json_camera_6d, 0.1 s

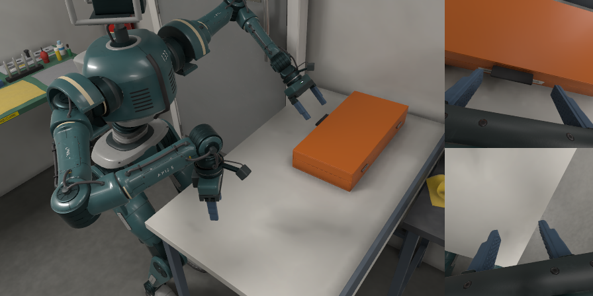R -17 147 970, 10 78 62, -10 63 -77, 60. L 336 -143 1379, 60 79 6, -64 52 -57, 105. Base. Camera 879, -9 -78 -62
{"right": {"position": [-0.017, 0.147, 0.970], "rotation": [0.990, -0.009, -0.141, -0.104, 0.626, -0.773], "gripper": 0.060}, "left": {"position": [0.336, -0.143, 1.379], "rotation": [0.479, -0.306, -0.823, -0.637, 0.524, -0.565], "gripper": 0.105}, "base": [0.000, 0.000, 0.000]}

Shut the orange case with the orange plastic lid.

{"right": {"position": [-0.017, 0.147, 0.970], "rotation": [0.990, -0.010, -0.141, -0.104, 0.626, -0.773], "gripper": 0.060}, "left": {"position": [0.324, -0.156, 1.360], "rotation": [0.510, -0.264, -0.819, -0.636, 0.525, -0.566], "gripper": 0.105}, "base": [0.000, 0.000, 0.000]}
